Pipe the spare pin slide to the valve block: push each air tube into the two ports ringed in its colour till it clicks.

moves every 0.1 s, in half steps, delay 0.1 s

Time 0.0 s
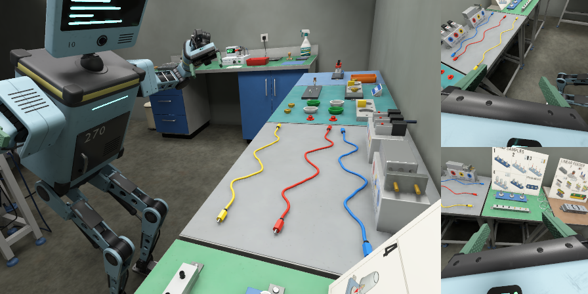C524 R401527338578543454469464412110e302557365 L483539529507556417404528510110e439556620

hold
B504500500
B515500500
B529501499
B542501499
B552502499
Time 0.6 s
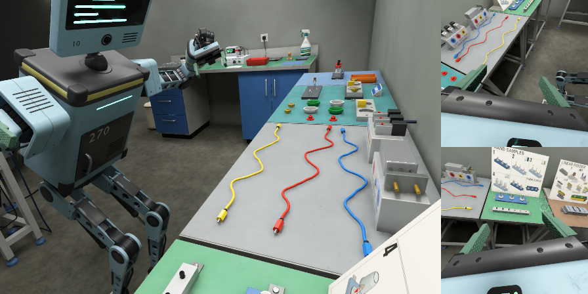C524 R408526335578542454468464412110e307557362 L490539525507556417405528510110e445556618

B558502499
B560502499
B559501499
B553501499
B543501499
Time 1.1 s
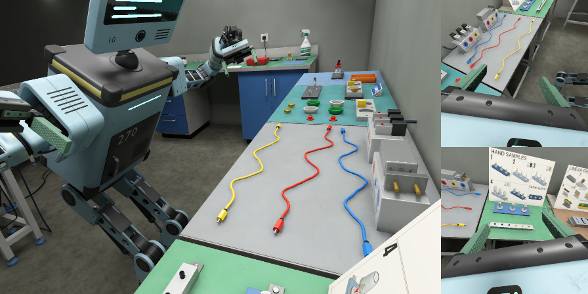C524 R434527324578543454468464412110e335557351 L517539514507556417404528511110e474556606

B531501500
B517501500
hold
hold
hold
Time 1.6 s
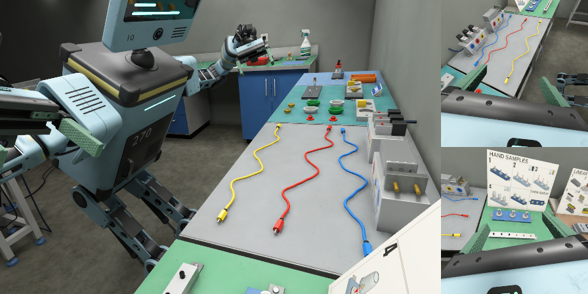C524 R448527318578543454468464412110e349557345 L531540508507556417404527511110e488556600

hold
hold
hold
hold
R503520497502500493460 L511520490497492497460
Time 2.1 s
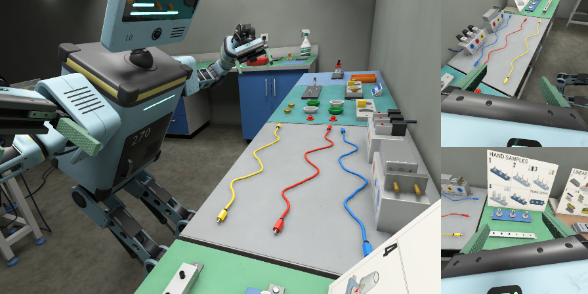C524 R447527319578543454468464412110e348557346 L530539509507556417405528511110e487556601

R511544494503500484460 L524542477492482496460
R514564493504500475460 L534556469490472495460
R516572492507500470460 L542562469487466494460
R519574493509502470469 L545560472486464496470
R521572493509504471500e478544541 L547552477487464498500
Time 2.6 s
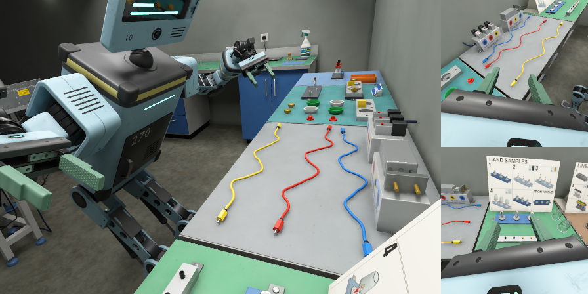C524 R450539317584531455463473411063e342566354 L537550503525549416406531491061e485566600

R525568493511504471500 L547544482487462498500
R530562496514506472500 L546536486487462500500
R539554497515508476500 L546528493489464504500
R546546499518510479500 L546520497489464506500
R554534503522512484500 L543512502488464508500
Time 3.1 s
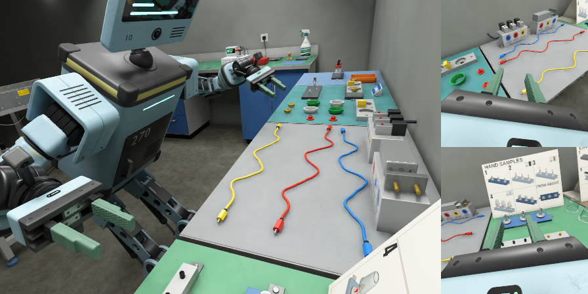C524 R459558315587514453453496412046e341580361 L551562498554540426416527453046e483570599

R560522507525512487500 L539506503489464512500
R565512511527514493500 L534504507493464515500
R566506513527516499500e574490439 L530500507493464517500
R563502518527514504500 L523500507496466518500e539492478
R558504522527514505500 L517500507498466520500
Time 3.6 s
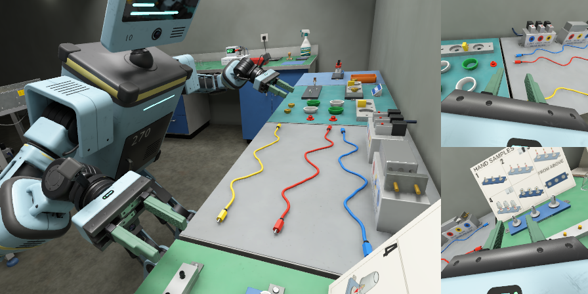C524 R474562318582518446443519420046e360587351 L559564499570542442432514428046e490565597

R550504523523514507500 L511502502500470519500
R541504520520512508500e558448453 L510504499501474516500
R534504520517510507500e555456464 L509504497503476514500
R532504521518510509500e565478473 L508502493502476512500
R533506522518510509500e578506486 L509502489501476510500
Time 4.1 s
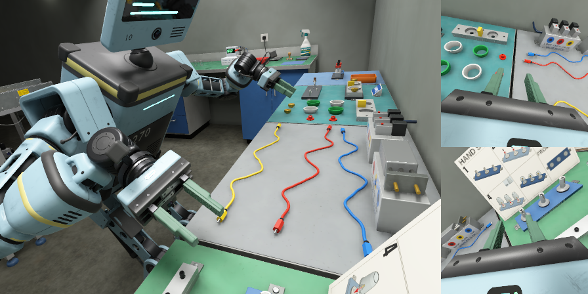C524 R487563324572536441431530434046e378575337 L563564499576554464454505411046e502571586

R534506524517510511500 L512504485501474510500
R538506531517512513500 L519504481502468512500
R544506536518516515500e622516509 L524504473504464511500e556492417
R547506537517518518500e616490506 L529504467503462508500e554472424
R546504535515518518500e608468505 L533504466501462504500e547464429
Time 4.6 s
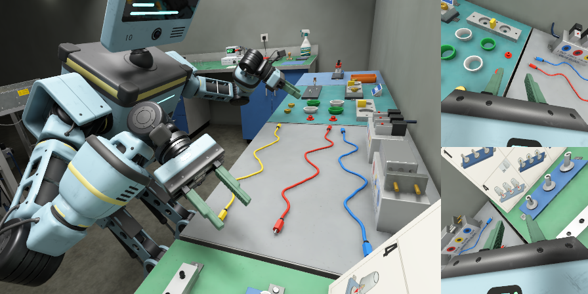C524 R496565330561552440421532447046e404579337 L567565494577562484477503403046e516574567

R544502536515520518500e600460508 L534506463501462502500e542464426
R548502536513520519500e598454515 L534504459501462502500e537462424
R555502536509520520500e592438515 L534506459500464500500e532460426
R558502533505518520500e580416512 L532506459501464497500e526460428
R567502528498516520500e579416521 L532508457501464497500e521452427
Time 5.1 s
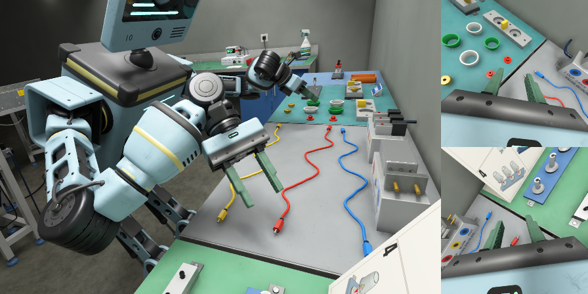C524 R511566341536569437407519469046e431567340 L578567483576563516516505401046e527564547

R577504520495514516500e580424536 L532508453499464496500e518438424
R584512509490510514500e574434542 L530512452499462496500e512438420
R583514497486504509500e564440544 L528514452501462496500e505450410
R584520486483500506500e554450545 L527516450500462494500e497462399
R582526480482496504500e547458545 L525518449500464494500e486470399
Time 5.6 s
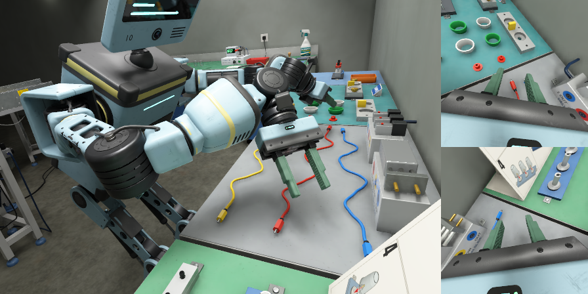C524 R532568343519567428403505478046e452547350 L586570471568560543551504414046e532549524

R571536478484494501500e539480539 L522526452501468496500e479480397
R559540475485494499500e531504534 L521530457499470496500e471486398
R545544476489494499500 L519538464499472496500e464494400
R533548478494494500500 L517546471499478496500e461504406
R518544483 L514544485499486496500e469512435
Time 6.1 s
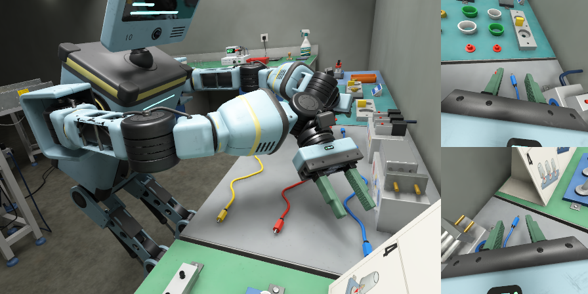C524 R548578337521557420403500475046e462543361 L592577459555557561574501433046e526544496

R509528490 L509532495499494498500e483510468
R503514497 L504518501
hold
L500504500
hold
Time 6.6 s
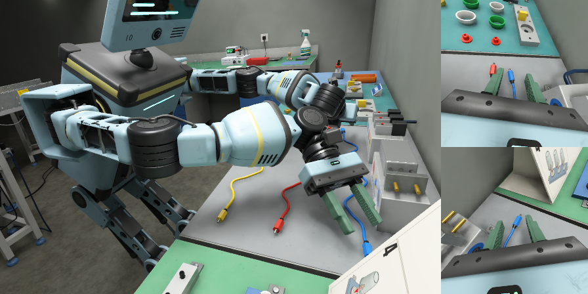C524 R550583335522556420403500474046e463546362 L594583458553556564577500436046e521546487

hold
L500500500
R501504497 L501504502
R502516489 L504518507
R504528480 L509532514498502501500
R505530477 L512534515
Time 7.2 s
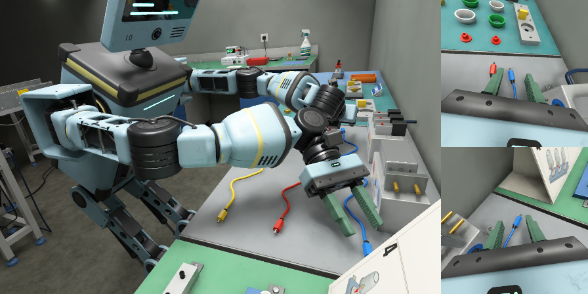C524 R550584334522556420404500474046e463547362 L594585459553556564577500436046e522547487

R504526482497500499500 L509528514
R502518489 L505520509
R501512491500500500500 L506512506
R501506496 L503506503
hold
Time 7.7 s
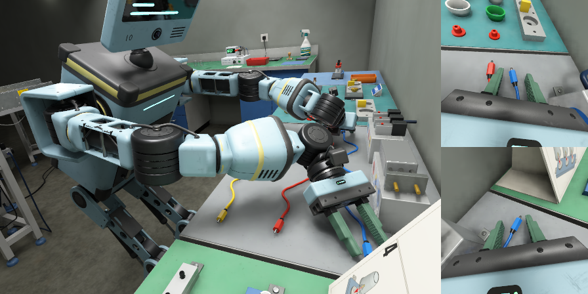C524 R551590329522555420403500474046e463550362 L597591462553557563577499436046e523550490

hold
R500500500500500500460 L501500502500500500460
R500500500500500500460 L501500502500500500460
R500500500500500500460 L500500500500500500460
L500500500500500500470
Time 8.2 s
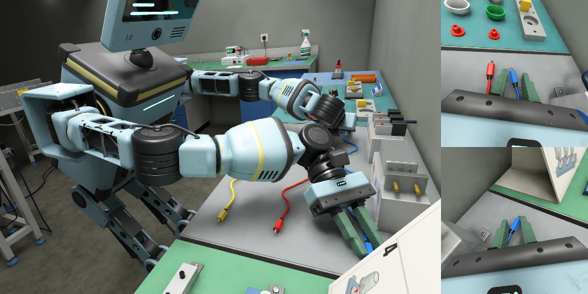C524 R551591329522555420403500474019e463551362 L597592462553557563576499436023e523550490

L499502498
hold
hold
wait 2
R501496502500498500500 L501494497500504500500
R499484504500496500500 L501484496500510500500
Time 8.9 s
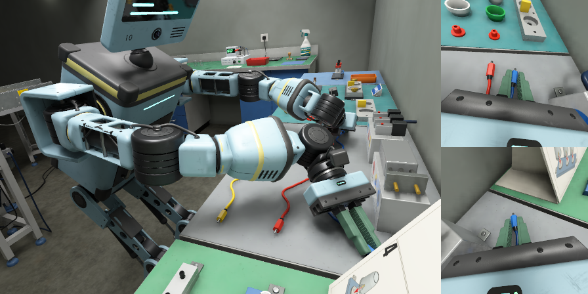C524 R551590329522555420403500474013e463550362 L597591462553557563577499436013e523550490

R500474513500488500500 L499474492500520500500
R499472522500480500500 L495472487500530500500
R498476526500476500500 L492476484500536500500
R501480527500474500500 L493480481500538500500
R501486527500474500500 L493486479500538500500
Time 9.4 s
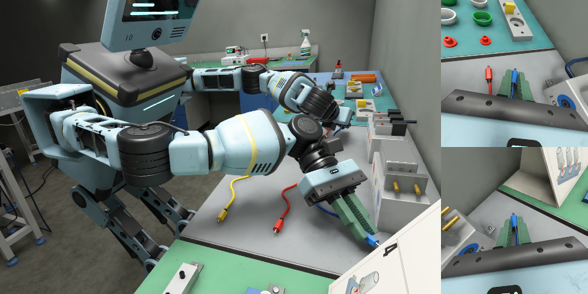C524 R550585334532555423408500461013e459547357 L596586459566557550561499421013e528545502

R501488527500474500500 L495488479500536500500
R501488527502474499500 L495488479500538500500
R501490527500474500500 L495490479500538500500
R501492527500474500500 L493492479500538500500
R502492529500474500500 L493492479500538500500
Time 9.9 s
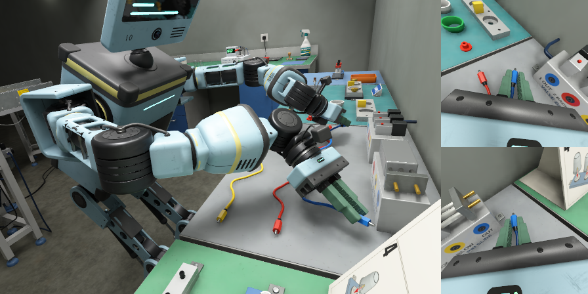C524 R551582341550555433420500440013e452545350 L594582454579557524530500404013e531542515

R501492527500474500500 L495492479500538500500
R501494527500474500500 L494494477500538500500
R503496528501474502500 L494496477500538500500e502488535
R505496528501474502500 L494496477500538500500e500490538
R507496525500474500500 L494496477500538500500
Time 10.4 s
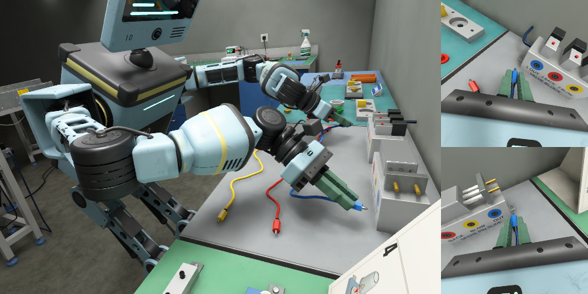C524 R551580349564555447437500423013e446545345 L592581448582557495494500400013e532540526

R506498523500474500500e483494489 L496496476500538500500
R510500522502476499500e489494493 L500498477500534500500
R512502517502482499500 L504500480500528500500
R511504509500488500500 L507504485500520500500
R511504502500492500500 L511504488500510500500
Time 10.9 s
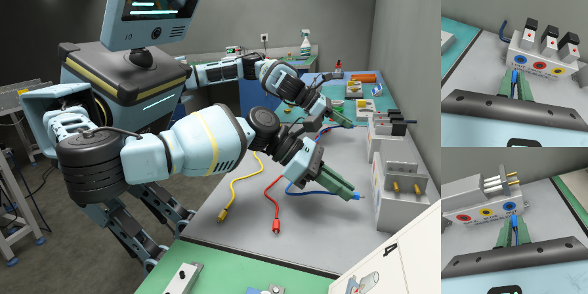C524 R553579355574556463455500411013e443544343 L592580441576557469463500407013e532539533

R508502499 L508502493500504500500
R504502499
hold
hold
L500500500
R506498498 L507500496
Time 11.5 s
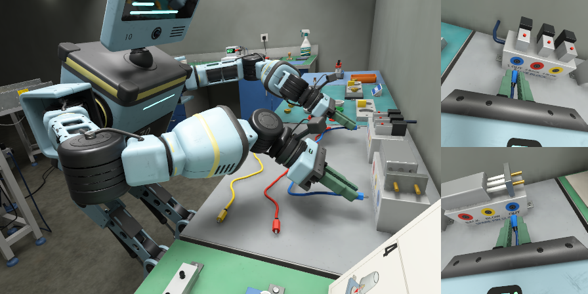C524 R555580355576556465458500409013e443544343 L593581440575557465458500409013e532540533

R511498494500502500500 L514502491
R513498494 L516502490499502498500
R513498495498502501500 L516500492
R513498495 L515500495
R513500495 L513500494
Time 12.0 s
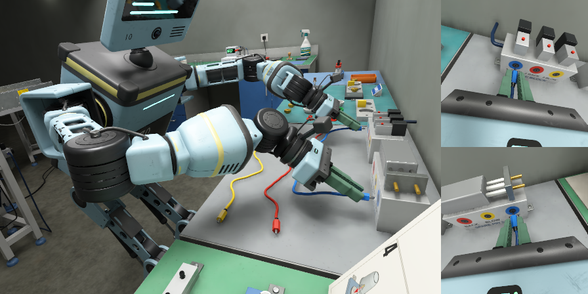C524 R557580354575556465457500410013e445544345 L596581438575556465457500409013e532540531

R514500491 L514500493
R516500492 L516500492
R521502488 L522502490
R525504487 L525504487
R529506486 L527504486
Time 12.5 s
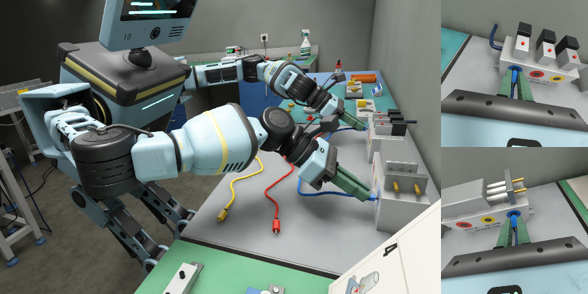C524 R560579353574556464457499410012e448544347 L599581437575557465458500409013e532541528

R530506483 L531504485
R530506483 L531504485
R525504487 L525502487
R527502486 L527500486497500497500
hold
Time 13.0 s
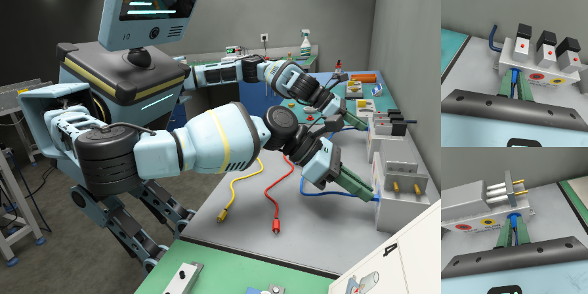C524 R561579353574557464457499410012e449544348 L600581436574558466458500409013e532541526

R529502486 L529500486
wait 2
R529504486 L527502486
R518502490 L518502492
R507502496e496496495 L508500497
R499502498 L500500500e500496513
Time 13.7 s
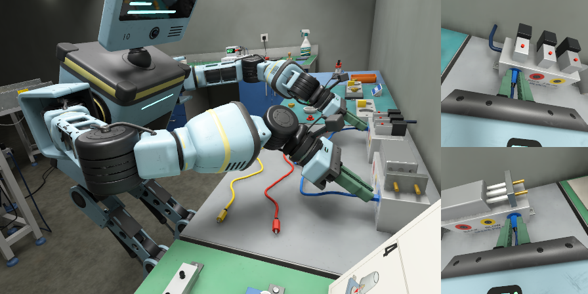C524 R561579353574557464457499410012e449544347 L600581436574558466458500409013e532541526

R496500501 L496500501e500492506
R496500501 L496500501
hold
hold
R496500501500502500534 L496498501500500500533
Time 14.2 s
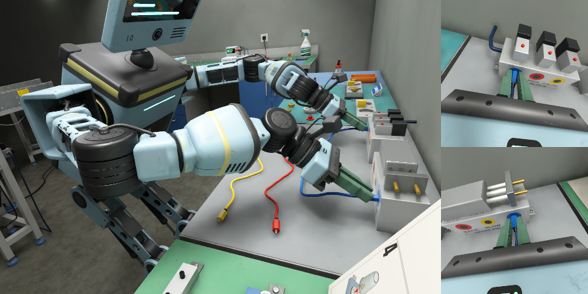C524 R561579353575555464457499410012e448544346 L600581436575556465458500409013e532540528

hold
L497498503
hold
hold
hold
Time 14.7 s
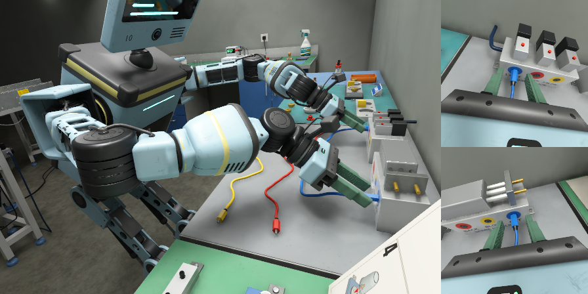C524 R560579353575555463456499410046e447544346 L599581437575556465458500409046e532540529

R494496502 L496498501
R487488506 L492492503
R476476510500502500500 L484482508
R459464516502510499500 L475474513500498500500
R448464516503520501500 L467470522500492500500
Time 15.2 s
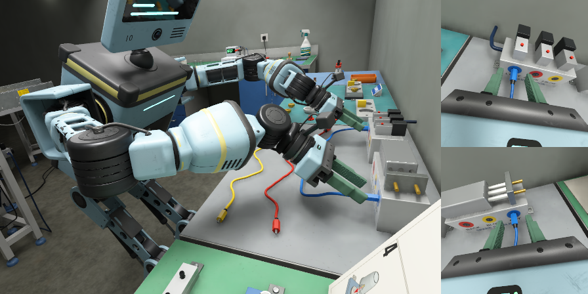C524 R557577354575555463456499410046e446543345 L598579437575556465458500409046e532539530

R450474513501530502500 L462470530501486502500
R455488509500536500500 L463478534501480502500
R460494505500540500500e523488517 L471488531500476500500
R463498502501540502500e526486521 L476496529500474500500
R465500504501538502500 L482500527500476500500
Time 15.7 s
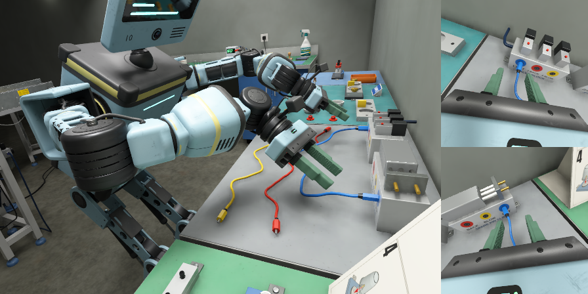C524 R545571357562556445433500426046e446539346 L588572445579556476471500404046e531535535

R465504504501538502500 L484504527501476502500
R465504504500540500500 L484502527501474502500
R465504502500540500500e525484523 L483504525501474502500
R466504501501538502500e524464526 L485506524500476500500e500494487
R466504501501538502500e524460528 L488506525500476500500
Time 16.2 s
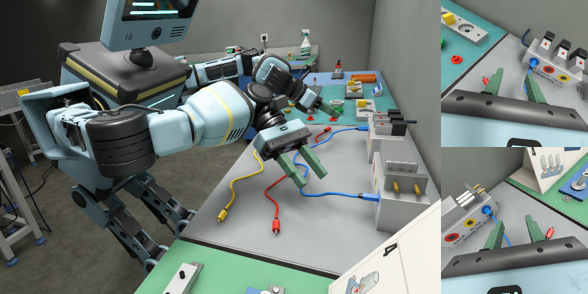C524 R535572358538557427411501455046e453537352 L583573452582557495494500400046e531535532

R467508503500538500500e523464530 L488506527500474500500e500498494
R466512501500538500500e521466531 L488512527501474502500
R466512501503538501500e518472528 L489514525501476502500
R466516499503540501500e521478531 L490518527501476502500
R466518499500540500500e515480526 L493522530500474500500
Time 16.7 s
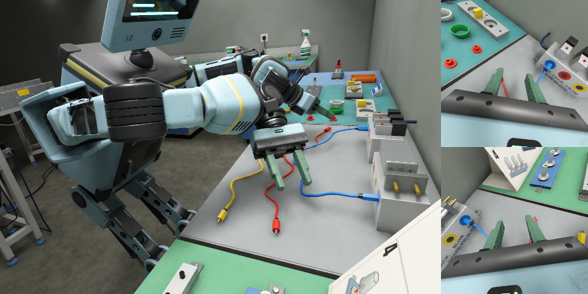C524 R527574358513557419401500485046e459528359 L580575459581557512515500401046e531535529

R469524496501534502500e515484525 L499530528500476500500
R473528490503528501500e509494514 L505532521500482500500
R480530490502520499500e507500508 L507528514500490500500e500498494
R489524491500510500500e504498507 L506518506e499490496
R496514493e502498506 L504508501e496492495
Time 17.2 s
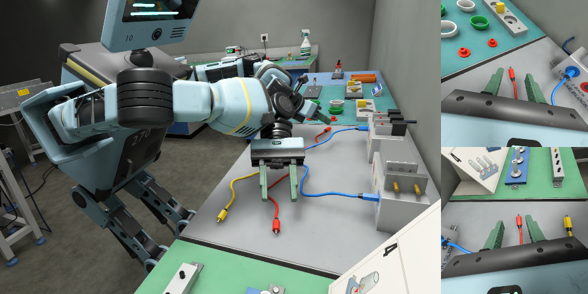C524 R518581356486559420402500518046e462525365 L580583466577557528535500406046e532538527

L503506501501500502500
hold
hold
hold
R498492501500492500500
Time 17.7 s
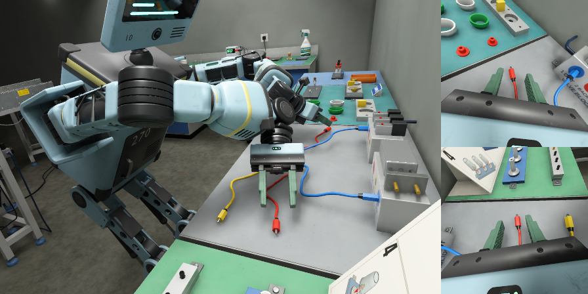C524 R518583355485558420402500519046e462524365 L581584466577558528535500406046e532537526

R496486501500484500500
R494488502502476499500
R494496502502470499500
R496504501500470500500
R496510501500476500500
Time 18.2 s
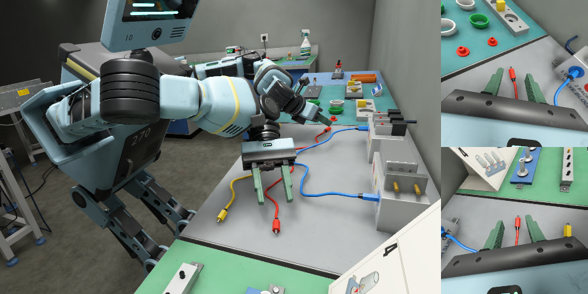C524 R516580356501559419400500499046e458521361 L581584466577558528535500406046e532537526

R496512499500486500500
R496510501500494500500
R498508501500498500500
hold
hold
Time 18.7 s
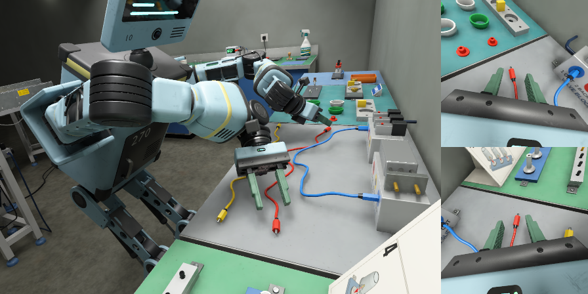C524 R516583356509559420401500489046e455521357 L581584466577558528535500406046e532537526

hold
R501514489 L510514503
R501528478 L520530508
R502534476 L522534509
R502526482500498500500 L517526507
R502518487 L512518504
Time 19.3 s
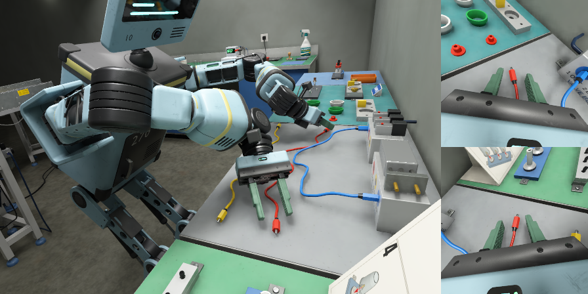C524 R516588353509559420401500490046e455523356 L584589467577558528535500406046e532540527

R501512491 L508512504
R501508496 L503506501
hold
hold
hold
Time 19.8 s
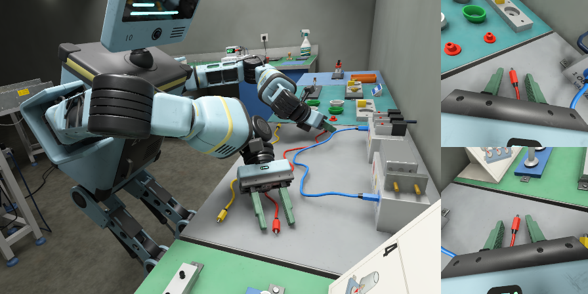C524 R516591351509559420401500489046e454525355 L586592468577558528535500406046e532541527

hold
R500500500500500500460 L500500500500502500460
R500500500500500500460 L500500500500502500460
R500500500500500500460 L500500500500500500460
L500500500500500500470
L500502500
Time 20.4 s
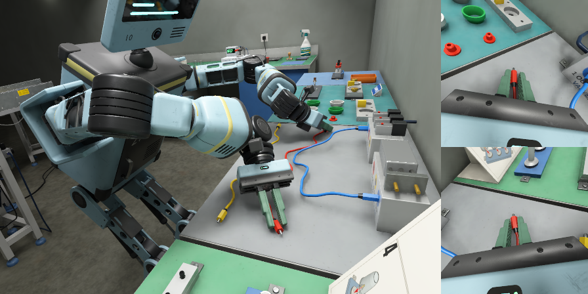C524 R516591351509559420401500489014e454525355 L586591468577558528534500406014e532541527

hold
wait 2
R500490500 L500494500
R503472501500498500500e495476504 L499480498
R515452512500490500500e494466506 L499458490499506498500
R534434526500478500500 L496438476499516498500
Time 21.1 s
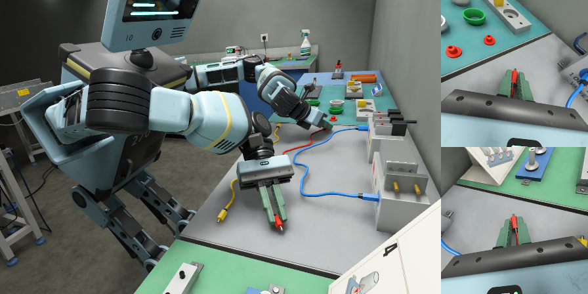C524 R517587351510559420401500487013e454523356 L586589468577558527534500406013e532540528

R548434536500470500500 L495434466500522500500
R554450541500464500500 L494446458500526500500
R557466542500462500500 L494462453500530500500
R557476544500462500500e502494506 L494472451500532500500e497480503
R557480544500462500500e506490513 L494480451500530500500e496484501
